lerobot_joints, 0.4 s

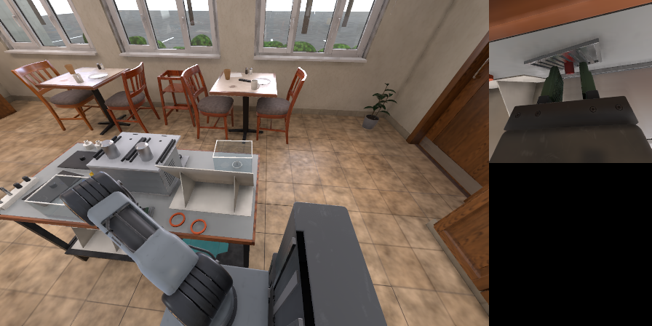R joints 25 60 90 -76 37 131, 501 -328 768, 0 -64 -77, 100 0 0, 30. Torso joints 497. Base. Head -83 43. Camera -50 84 1530, 9 -73 -68, -99 -12 0
{"j1.pos": 25.1, "j2.pos": 60.2, "j3.pos": 89.9, "j4.pos": -75.9, "j5.pos": 36.9, "j6.pos": 131.3, "grip.pos": 32, "t1.pos": 497.0, "forward.pos": 0.0, "left.pos": 0.0, "turn_left.pos": 0.0, "pan.pos": -83.1, "tilt.pos": 43.0}

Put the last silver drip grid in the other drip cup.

{"j1.pos": 25.1, "j2.pos": 60.2, "j3.pos": 90.0, "j4.pos": -76.0, "j5.pos": 36.9, "j6.pos": 131.4, "grip.pos": 0, "t1.pos": 497.0, "forward.pos": 0.0, "left.pos": 0.0, "turn_left.pos": 0.0, "pan.pos": -83.1, "tilt.pos": 43.0}
